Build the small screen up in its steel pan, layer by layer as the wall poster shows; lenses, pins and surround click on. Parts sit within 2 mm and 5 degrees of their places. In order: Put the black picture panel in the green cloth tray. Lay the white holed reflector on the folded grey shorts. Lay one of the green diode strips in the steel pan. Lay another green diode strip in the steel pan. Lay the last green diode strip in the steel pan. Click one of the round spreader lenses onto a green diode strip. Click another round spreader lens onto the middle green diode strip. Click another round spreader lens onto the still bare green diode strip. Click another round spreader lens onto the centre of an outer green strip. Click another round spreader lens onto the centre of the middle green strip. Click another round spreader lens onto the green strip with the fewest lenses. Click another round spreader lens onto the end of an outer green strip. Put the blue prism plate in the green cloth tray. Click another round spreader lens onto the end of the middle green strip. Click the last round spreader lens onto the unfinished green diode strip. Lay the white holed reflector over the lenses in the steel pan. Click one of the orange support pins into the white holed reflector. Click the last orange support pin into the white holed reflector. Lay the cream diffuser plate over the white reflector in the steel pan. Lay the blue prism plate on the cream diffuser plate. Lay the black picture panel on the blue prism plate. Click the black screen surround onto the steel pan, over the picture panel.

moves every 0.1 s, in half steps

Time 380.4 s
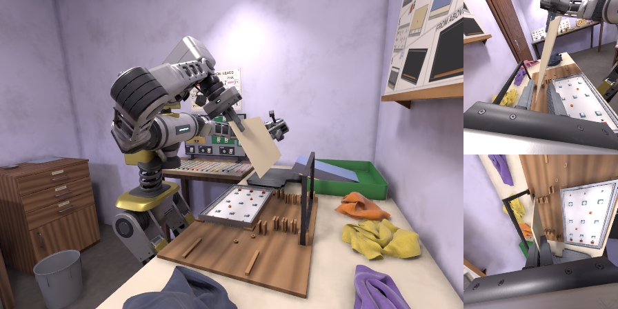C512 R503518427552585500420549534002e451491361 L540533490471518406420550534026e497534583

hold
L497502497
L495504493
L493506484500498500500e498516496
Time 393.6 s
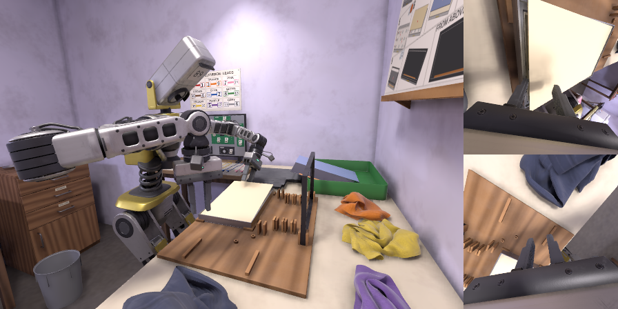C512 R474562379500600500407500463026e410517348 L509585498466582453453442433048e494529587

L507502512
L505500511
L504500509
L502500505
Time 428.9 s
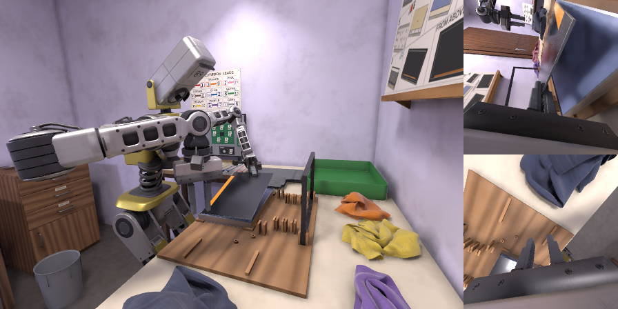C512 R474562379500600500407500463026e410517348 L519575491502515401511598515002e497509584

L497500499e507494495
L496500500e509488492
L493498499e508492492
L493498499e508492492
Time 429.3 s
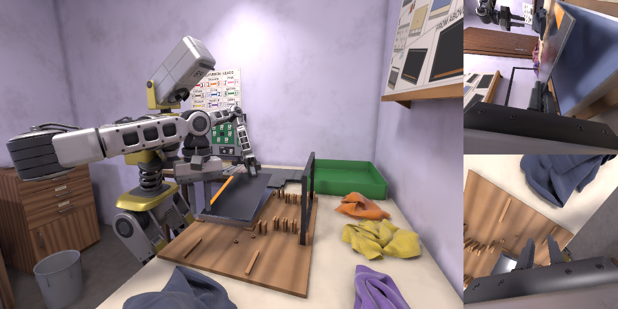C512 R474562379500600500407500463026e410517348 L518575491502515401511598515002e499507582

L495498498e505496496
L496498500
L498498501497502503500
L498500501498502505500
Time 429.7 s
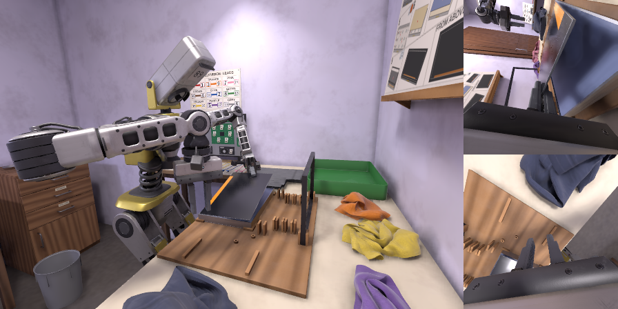C512 R474562379500600500407500463026e410517348 L518575491503515401510598515002e499507582

L500502500499502507500
L500502500499502507500
L500502500500502504500
L498500501500502504500
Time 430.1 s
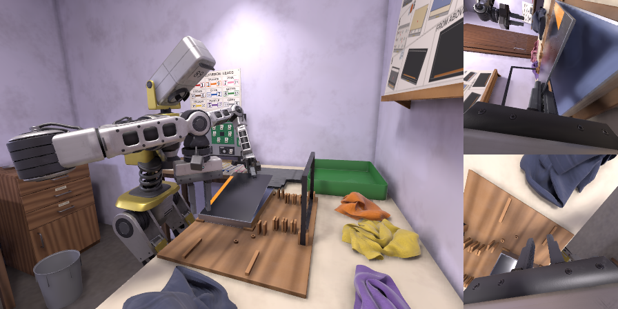C512 R474562379500600500407500463026e410517348 L518576491503517401507598517002e500506581

hold
hold
L499498498496502502500
hold
hold
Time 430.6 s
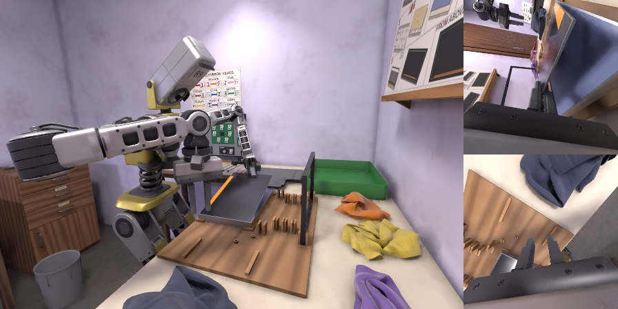C512 R474562379500600500407500463026e410517348 L518576491502517402507598517002e500506581

L498500501500500500514
L499500503501500502500
L501502502499500503500
L501502502499500503500
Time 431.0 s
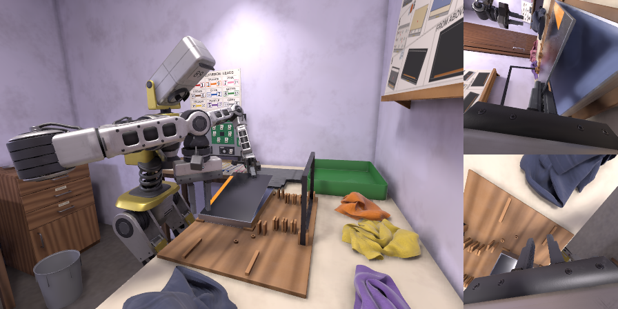C512 R474562379500600500407500463026e410517348 L518576491503517402507598518002e500506581

hold
L500500500501500502518
L500502500503500501500
L500502500509500500500
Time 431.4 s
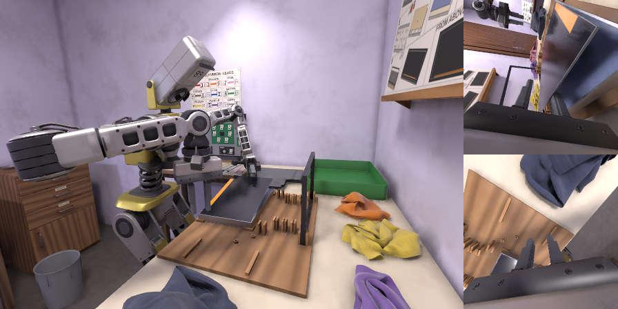C512 R474562379500600500407500463026e410517348 L518576491503518402505598518032e500506581

L500504500515500500500
L501504497520498500500
L501506497524498500500
L500506500527498501500
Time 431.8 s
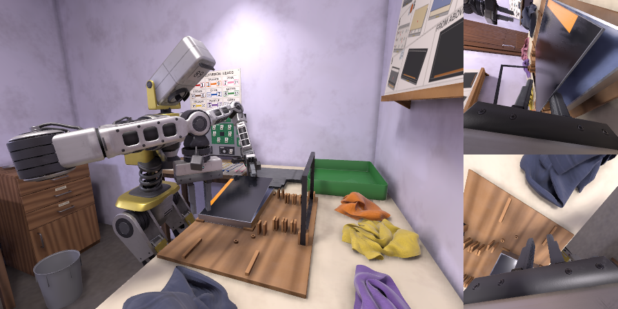C512 R474562379500600500407500463026e410517348 L518578491503531405505595532032e499501580

L500506500527498501500
L500506500527500501516
L502506499525500502500
L502508499524498500500
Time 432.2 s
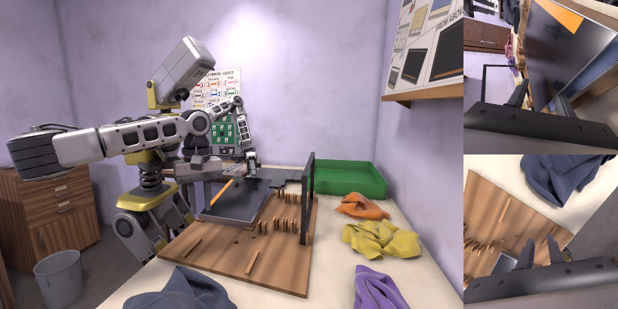C512 R474562379500600500407500463026e410517348 L518579491504549413504587549048e500492576

L499508498526498500500
L499508498527498501500
L502508499527498501500
L500508500525500502500
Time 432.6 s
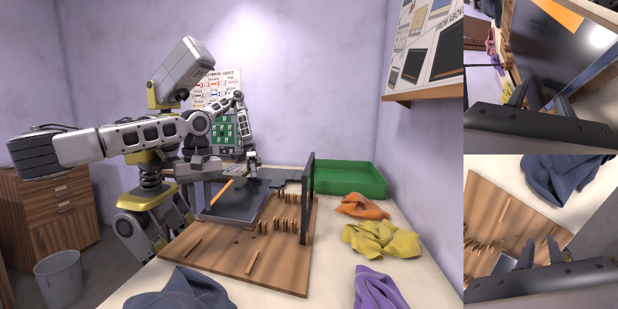C512 R474562379500600500407500463026e410517348 L518581491505565424503576565048e501485569

L500508500525500502500
L499508503525498502500e507470460
L500508509520498502500
L500508515517500504500
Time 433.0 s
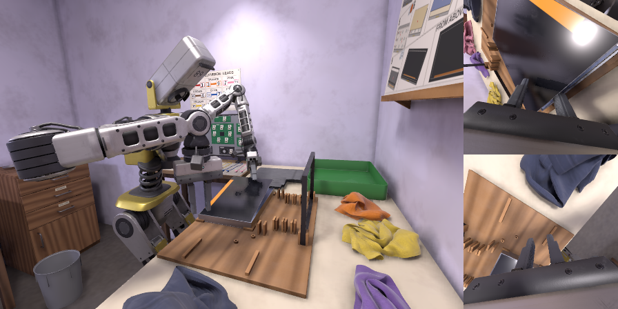C512 R474562379500600500407500463026e410517348 L518583491504577437501563577048e503478561

L501508517512500503500
L501506517508500503500e499488483
L501504517503500503500e498494496
L503504516502500504500e499496498
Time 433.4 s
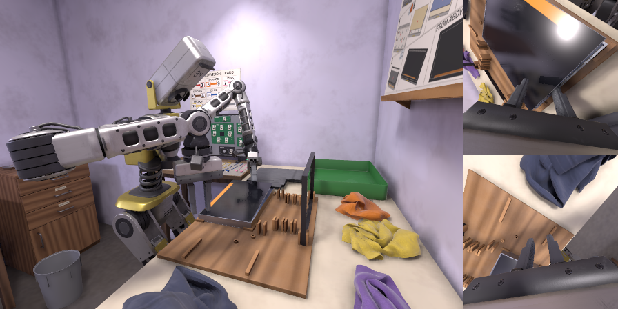C512 R474562379500600500407500463026e410517348 L518584495502581442499558581048e503475556

L504502514
L504502514
L503500512
L503500507e496502511
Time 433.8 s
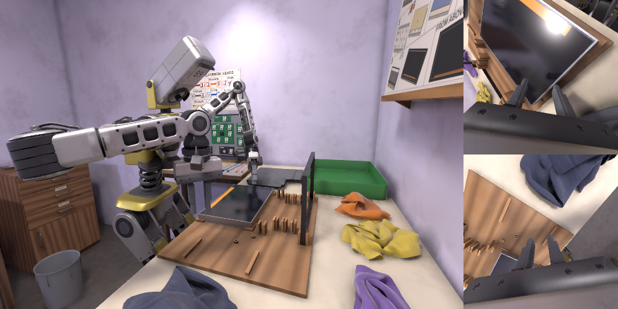C512 R474562379500600500407500463026e410517348 L519585498501581442499558581048e503474556

L501500502e497504512
L498500496e499504507
L496500491e501504502
L494500487e503504501
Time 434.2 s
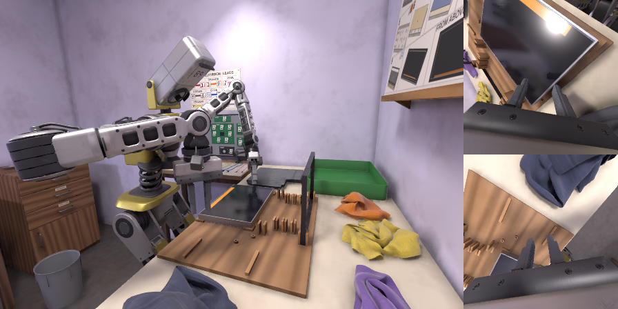C512 R474562379500600500407500463026e410517348 L519585497501581442499558581048e502475558

L494500487
L496500491
hold
hold
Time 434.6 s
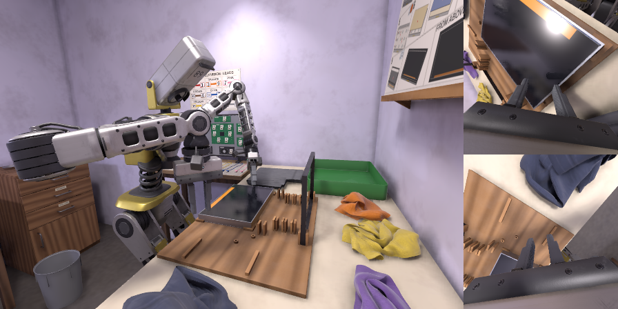C512 R474562379500600500407500463026e410517348 L518585495501581442499558581048e503476558

hold
R511500506500502496506 L502492504
R524500516500504489500 L503482507
R542498527500506480500 L507466516e473464494
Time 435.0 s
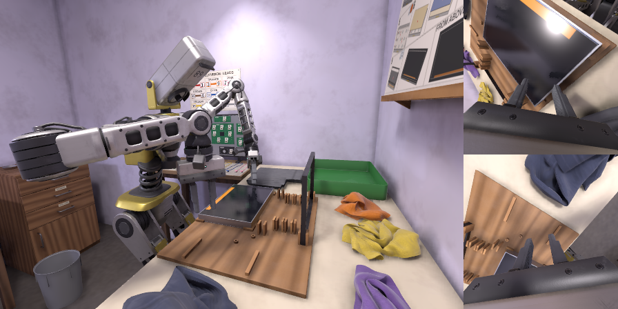C512 R478562382505600500407505465032e411517348 L519582497501581442499558581048e502474557

R558498538501510471500 L509454526e460458504
R568496545501512467500 L515444544e447456514
R572496545501514467500 L520440557e443458519
R573494547500514465500 L525442563e445466520
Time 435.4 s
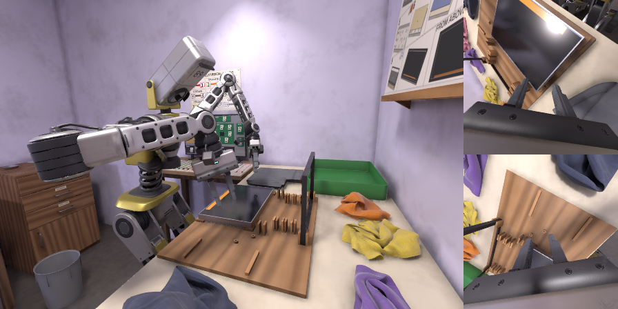C512 R492561391528596498407527473032e419517347 L522570506501581442499558581048e491465559

R573494547500514465500 L525448563e453474516
R570492546500512465500 L518462551e466484513
R569492544500512465500 L513476534e479490507
R569490544500514465500 L507488516e490496502
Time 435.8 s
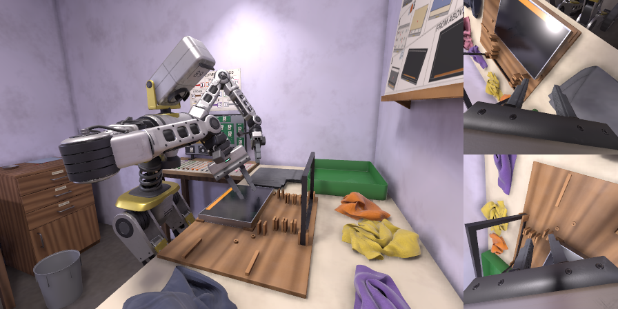C512 R507560400551586494415550482032e431519349 L526563516501581442499558581048e483461562

R569490544499514463500 Le497498499
R567488543499512463500
R564488542500512465500
R562486543500514465500
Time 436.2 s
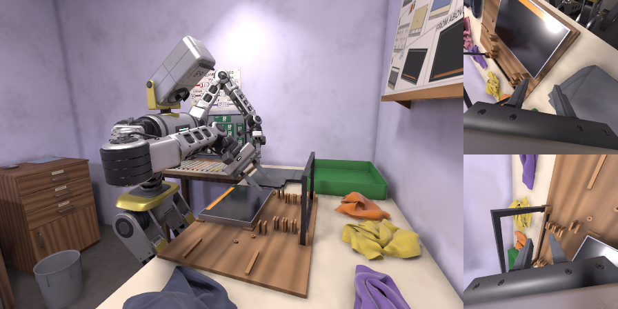C512 R522557410571570488429570489032e445523353 L526562516501581442499558581048e483461562

R560486543500514465500
R560486542500512465500
R557486541498512466500
R549486537499512468500e559510544
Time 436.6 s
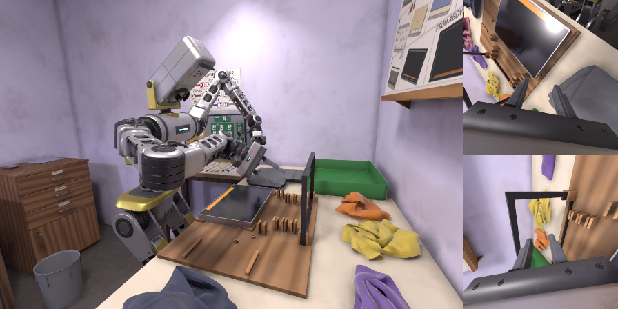C512 R534554419584550480448585495032e459528361 L526562516501581442499558581048e483461562

R544488535501510471500e560450543
R541486534501510471500e571376556
R544484531500512470500e576354585 Le501500502
R546486530499514468500e568382606
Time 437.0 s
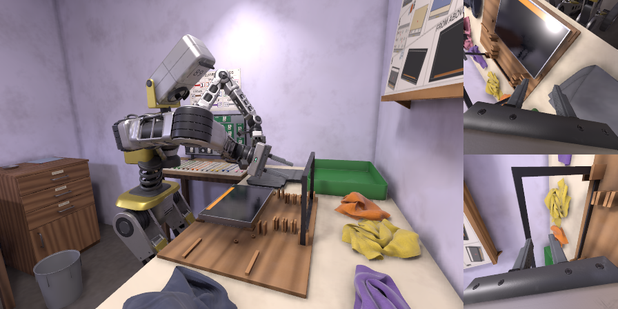C512 R543551426592530473468595498032e474509374 L526563516501581442499558581048e484460562

R543488529501516467500e558426612
R539482529501514467500e547462602
R534484527499512468500e537486591
R527488523499510472500e528500573
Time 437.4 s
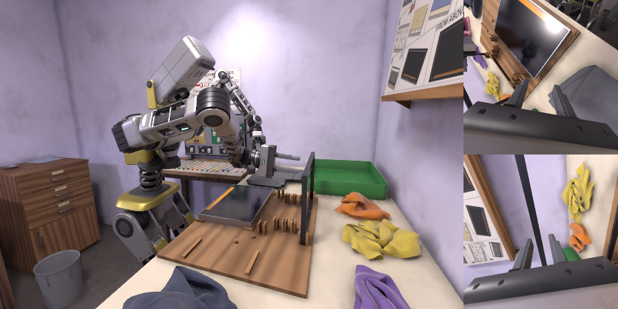C512 R552548432593507464493600499032e484498396 L526562516501581442499558581048e483461562

R519492518500508480500e518506551
R508496509501506488500e510506528
R503500503
hold
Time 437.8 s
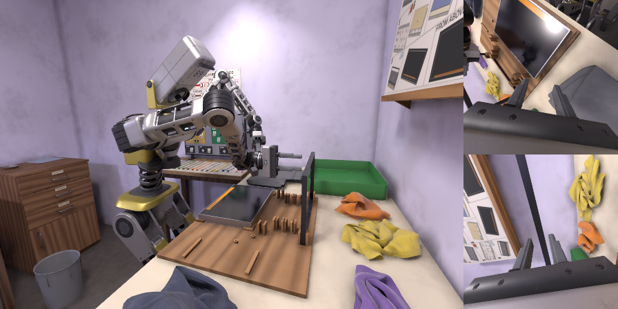C512 R554547434592500461500600500032e487499404 L526562516501581442499558581048e483461562

hold
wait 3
L502502499
hold
hold
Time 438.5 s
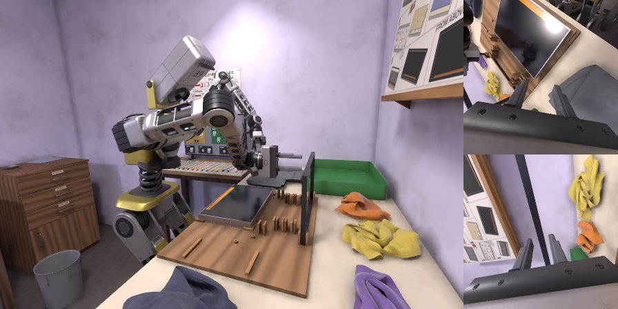C512 R554547434592500461500600500032e487500404 L526563516501581442499558581048e484461562

hold
R504500498
R507500497
R513500494
R518500492
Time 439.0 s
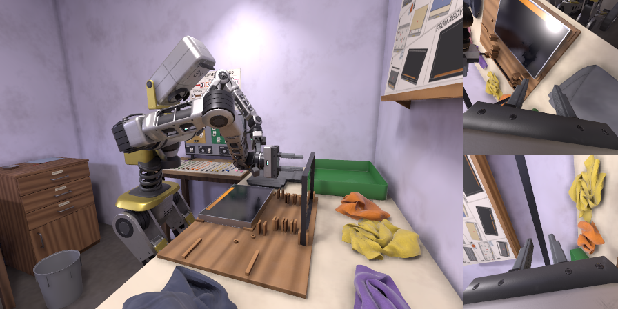C512 R555547433592500461500600500032e487500403 L526563516501581442499558581048e484461562

R520498491
R517500495
R512500497e500494504
R507500497
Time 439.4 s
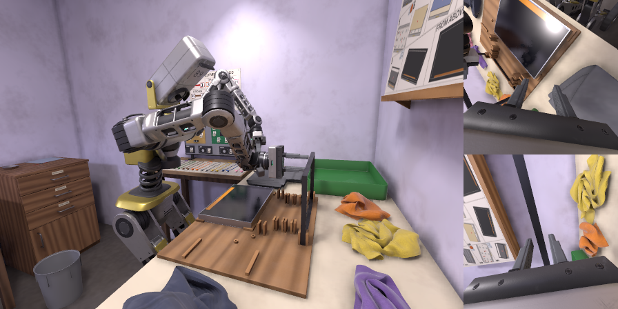C512 R559547432592500461500600500032e487500404 L526563516501581442499558581048e484461562

hold
hold
R500500500500500500468
hold
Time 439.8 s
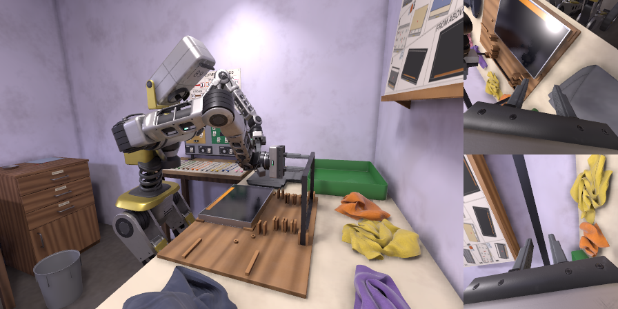C512 R559547432592500461500600500023e487499404 L526563516501581442499558581048e484461562

hold
hold
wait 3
R500494500
R500488500
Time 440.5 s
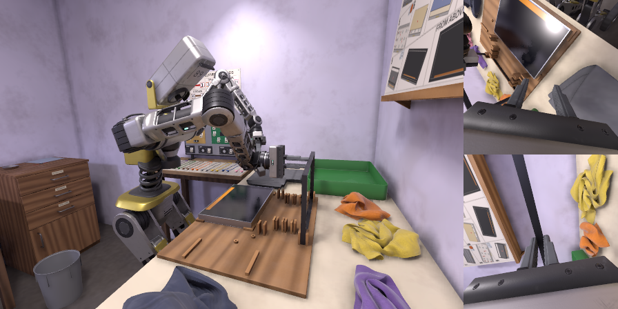C512 R559546432592500461500600500013e487499404 L526563516501581442499558581048e484461562

R500474500
R500460500
R500448500
R500444500
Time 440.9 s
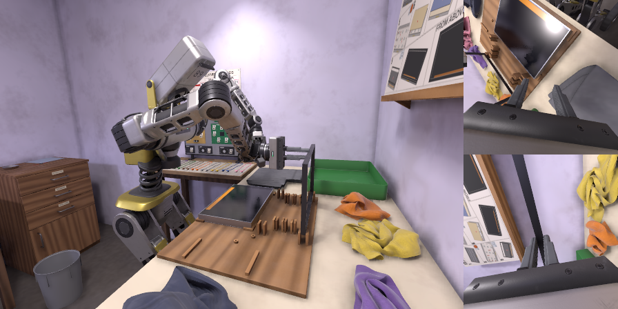C512 R559537432592500461500600500013e485494402 L526563516501581442499558581048e484461562

R500452500
R498466501
R500484500
R500494500
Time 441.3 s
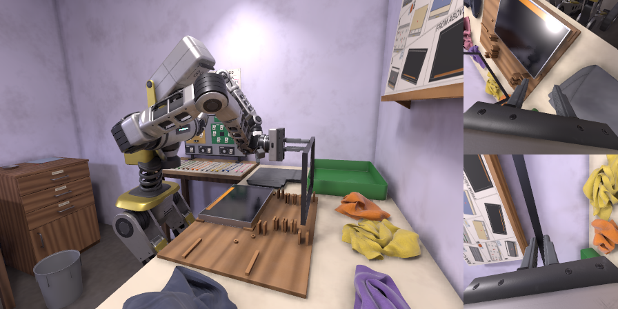C512 R559532432592500461500600500013e483489401 L526563516501581442499558581048e484461562

hold
hold
R495500504502500504500
R490500507505500511500
R482502510509500520500
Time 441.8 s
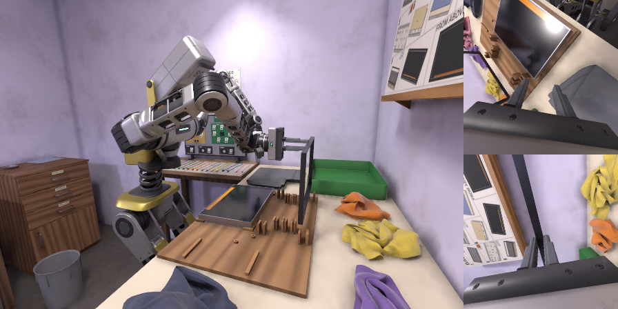C512 R558531432592504461496600502013e482488400 L526563516501581442499558581048e484461562

R474504516512500527500
R469510520514500533500
R469514520515500535500
R469520520515500535500
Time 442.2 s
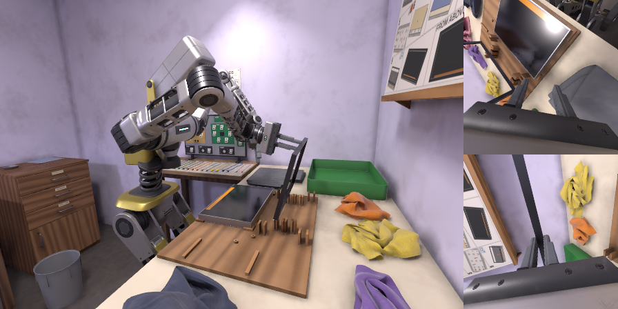C512 R552533436588529462474596511013e479485397 L526563516501581442499558581048e484461562

R468524521517500534500e492492492
R468530521517500534500
R468534521515500535500
R468538521515500535500
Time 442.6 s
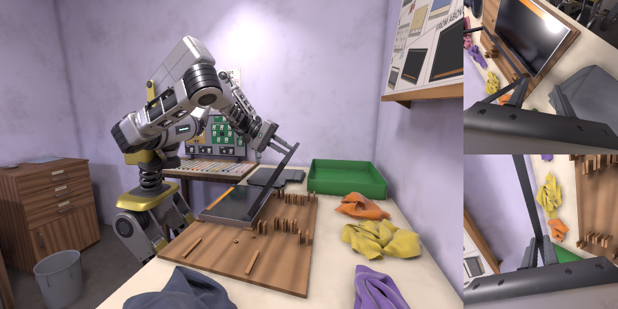C512 R545540441577555467450584522013e478485395 L526563516501581442499558581048e484461562

R466540522515500535500
R466544522515500535500
R466548522518500536500
R465552520518498536500
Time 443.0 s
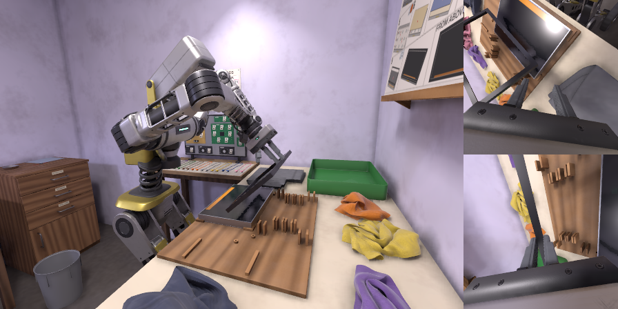C512 R538549445560576475431565531013e480489394 L526563516501581442499558581048e483461562

R465552520515498535500
R467554519515500535500
R467556519515500535500
R466558517517498534500
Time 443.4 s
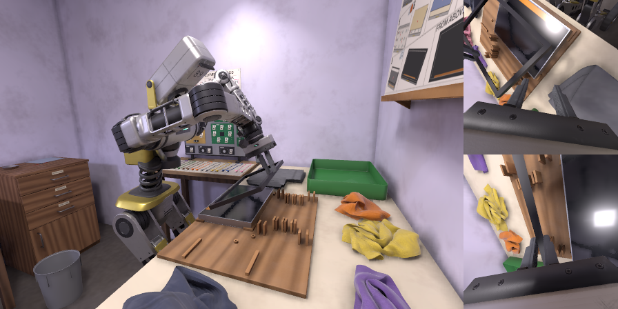C512 R530561449538591485417541537013e482496392 L526563516501581442499558581048e483461562

R467560514517498534500
R471562513515500535500
R475560513514500533500
R481556511511498526500
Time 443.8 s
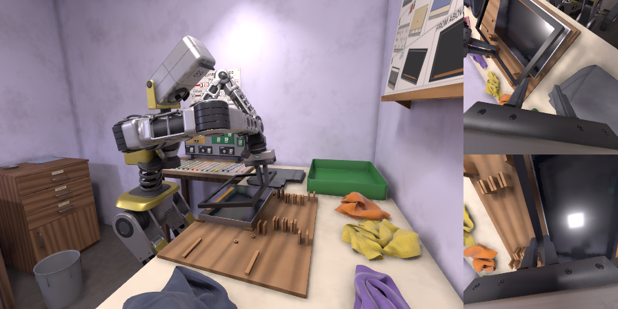C512 R524574452514599497409514540013e484506391 L526563516501581442499558581048e483461562

R487550506508498518500
R492538501
R497524499
R500512500
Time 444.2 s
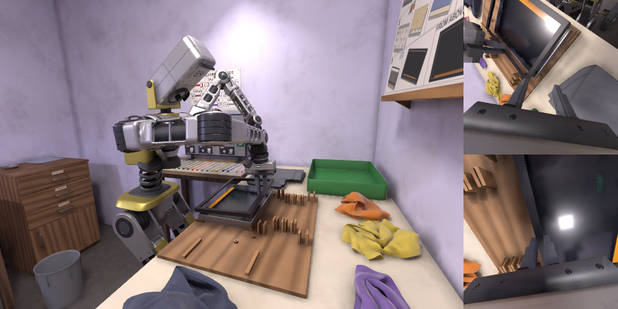C512 R522582453506600500408505539013e485512391 L526563516501581442499558581048e484461562

R500504500501500502500
hold
hold
R500500500
R500504500
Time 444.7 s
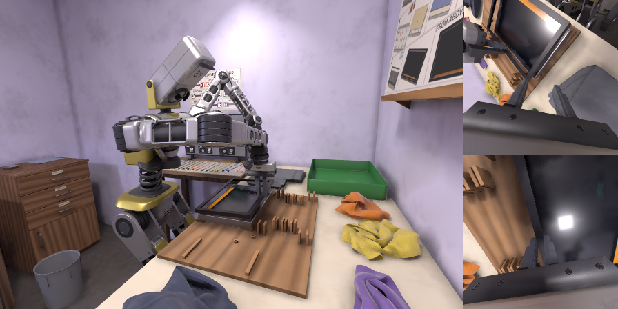C512 R522583453505600501408505539013e485513391 L526563516501581442499558581048e484461562

R500508500
R500510500
R500510500
R500510500
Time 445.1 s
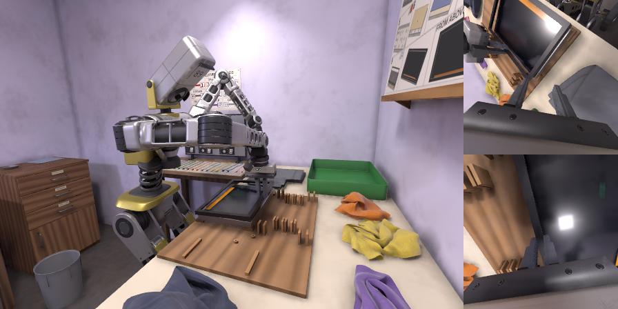C512 R522585453506600501408505539013e485514391 L526563516501581442499558581048e484461562

R500508500
hold
R501502502
R503500501
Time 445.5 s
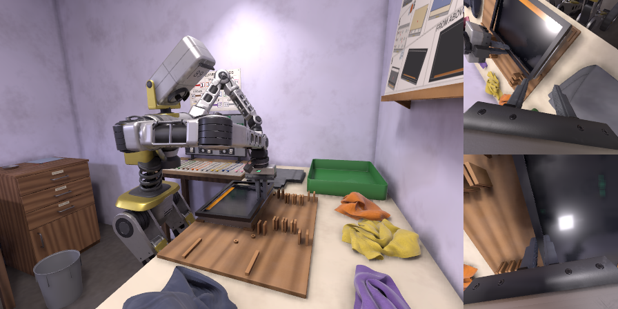C512 R522586453505600501408505539013e485514392 L526563516501581442499558581048e484461562

R507500501
R509498500
R507500501
hold
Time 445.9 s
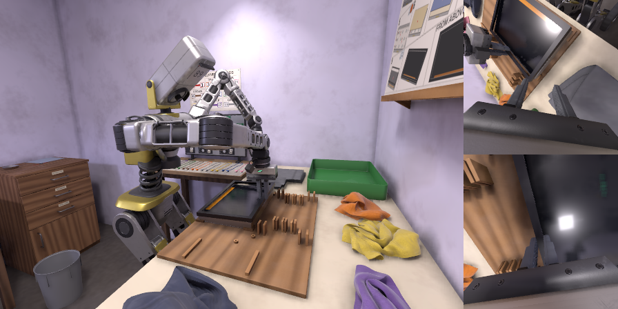C512 R523586453505600501408504539013e485515392 L526563516501581442499558581048e484461562

R504500500
R504502500500500500500
R504506500501500502500
R504510498500500504500
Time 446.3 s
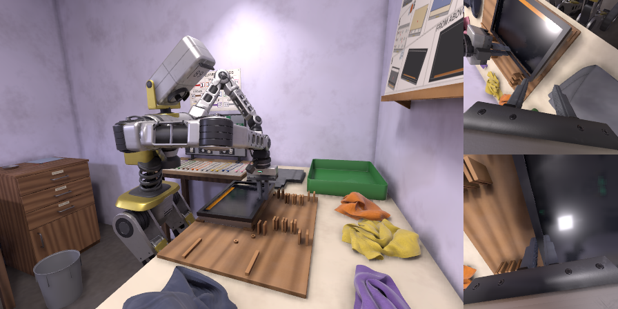C512 R524587453504600501408503539013e485515393 L526563516501581442499558581048e484461562

R504510498500500504500
R504510498499500503500 L500500500
R502510499499500503500
R502510499
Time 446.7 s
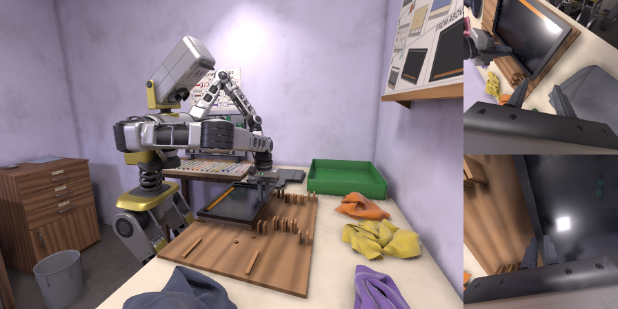C512 R524589453500600501408500539013e486517394 L526563516501581442499558581048e483461562

R499508498498500501500
hold
hold
hold
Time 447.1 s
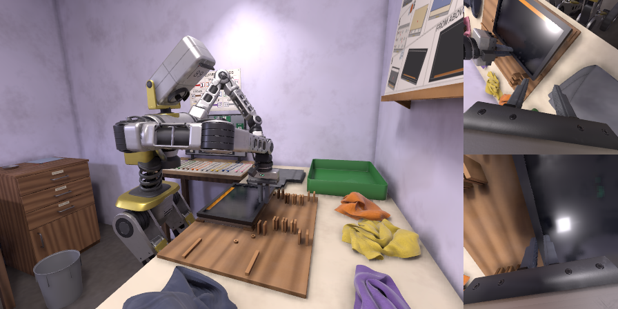C512 R524590453500600500408500539013e486517394 L526563516501581442499558581048e483461562

R500500500500500500510 L497506493500500500460
R500500500500500500509 L492516486500500500460
L488528477500502500472
L484536468500506500500
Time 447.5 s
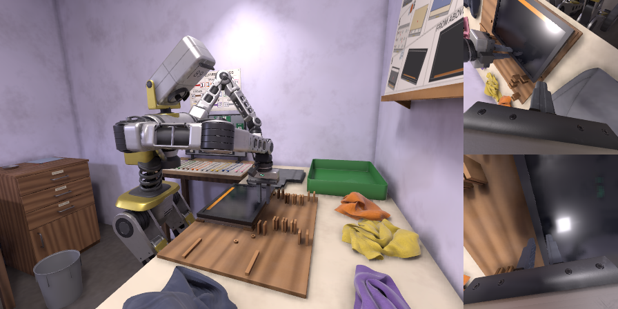C512 R524590453500600500408500539022e486517394 L525566513501581442499558581000e486462562

R500492500e500488500 L481542462500506500500e537522490
R497482499 L481544460498504501500
R488468492500504500500 L479546461498506501500
R476462480498512501478 L482544464
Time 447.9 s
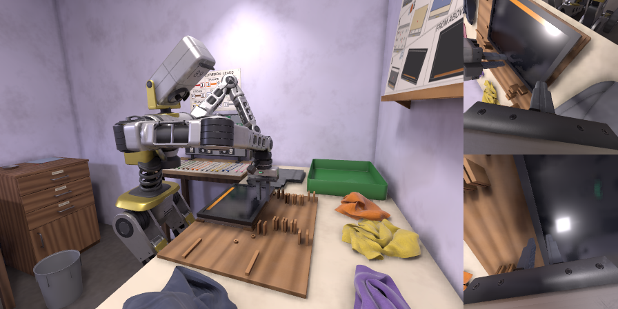C512 R523586453500600500408500540022e486514393 L520575505498581441503559581000e494468561

R456468465497520499500 L485540470500504500500
R438482453497524499500 L487534475e528528494
R427496442499528498500 L493526484e520522496
R423506438500530500500 L497516493e513516499
